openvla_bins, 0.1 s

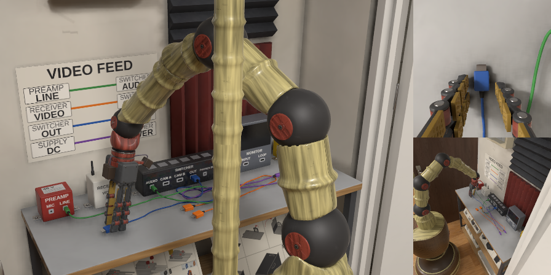R -255 229 1343, -17 96 21, -65 -27 71, 37. Camera 1498, 0 -93 -36

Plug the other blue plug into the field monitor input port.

128 128 129 128 129 128 0
